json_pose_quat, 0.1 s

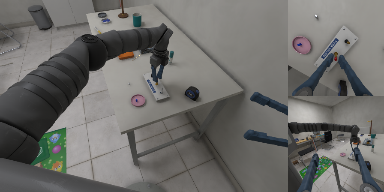R 355 -243 297, 33 94 -9, 94 -33 1, 124. L 676 56 70, 0 0 -100, 87 -49 0, 19. Camera 94 15 640, 61 12 -79, 20 -98 0
{"right": {"position": [0.355, -0.243, 0.297], "rotation": [0.388, -0.600, -0.431, -0.552], "gripper": 0.124}, "left": {"position": [0.676, 0.056, 0.070], "rotation": [0.001, -0.863, -0.505, 0.000], "gripper": 0.019}}

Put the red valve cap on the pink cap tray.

{"left": {"rotation": [0.001, -0.975, -0.222, 0.000]}}
